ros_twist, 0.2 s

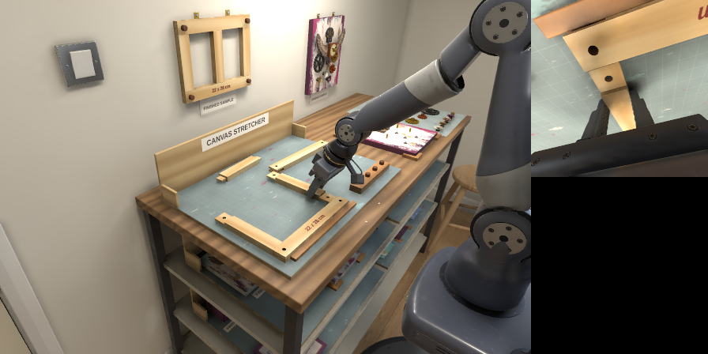R 491 7 32, 40 0 -92, -1 100 0, 33. Base. Camera 80 702 535, 56 -66 -50, -76 -65 1

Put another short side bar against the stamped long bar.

twist: {linear: {x: -0.013, y: 0.001, z: -0.010}, angular: {x: 0.00, y: 0.00, z: 0.00}}
gripper: {position: 0.024}
cmd_vel: {linear: {x: 0.000, y: 0.000}, angular: {z: 0.00}}
